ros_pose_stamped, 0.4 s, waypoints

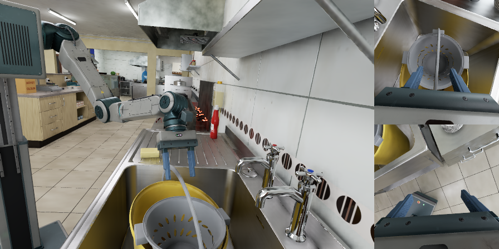R 724 -248 1082, 9 26 -96, 44 -88 -20, 110. L 807 291 1019, 44 -22 -87, -46 -89 -1, 60. Camera 1144 -74 1283, -65 72 -24, 73 68 7
right_pose: {position: {x: 0.7241, y: -0.2481, z: 1.0824}, orientation: {x: -0.966, y: -0.219, z: -0.075, w: 0.119}}
right_gripper: {position: 0.1100}
left_pose: {position: {x: 0.8069, y: 0.2909, z: 1.0186}, orientation: {x: 0.939, y: -0.230, z: 0.248, w: 0.058}}
left_gripper: {position: 0.0603}

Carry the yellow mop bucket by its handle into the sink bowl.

right_pose: {position: {x: 0.7239, y: -0.2481, z: 1.0826}, orientation: {x: -0.965, y: -0.219, z: -0.076, w: 0.118}}
left_pose: {position: {x: 0.7719, y: 0.3088, z: 1.1147}, orientation: {x: 0.939, y: -0.231, z: 0.247, w: 0.058}}
